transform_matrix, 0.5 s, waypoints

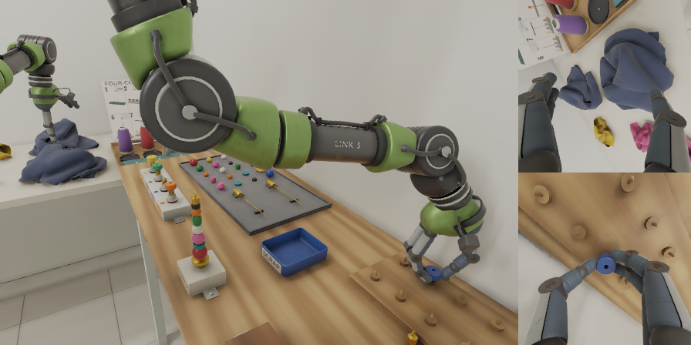R 373 -648 36, 0 0 -100, -30 95 0, 18, tips 0 -18 144, 12 16 146, -12 18 146. L 521 466 149, 49 27 -83, -80 -25 -55, 126, tips 0 75 145, 12 -74 147, -12 -74 147. Base. Camera -157 -542 419, 84 37 -40, 41 -91 1
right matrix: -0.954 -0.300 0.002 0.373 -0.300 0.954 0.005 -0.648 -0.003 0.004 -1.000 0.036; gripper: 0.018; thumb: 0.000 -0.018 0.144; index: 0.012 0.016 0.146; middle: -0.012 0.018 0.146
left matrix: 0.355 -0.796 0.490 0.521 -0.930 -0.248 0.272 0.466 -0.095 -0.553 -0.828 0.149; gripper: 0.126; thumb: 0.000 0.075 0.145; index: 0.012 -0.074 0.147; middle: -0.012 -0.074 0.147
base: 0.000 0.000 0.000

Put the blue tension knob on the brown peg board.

right matrix: -0.954 -0.300 0.002 0.372 -0.300 0.954 0.004 -0.646 -0.003 0.003 -1.000 0.034; gripper: 0.004; thumb: 0.000 -0.004 0.139; index: 0.012 0.003 0.141; middle: -0.012 0.005 0.141
left matrix: 0.355 -0.796 0.490 0.520 -0.930 -0.248 0.271 0.466 -0.093 -0.552 -0.828 0.149
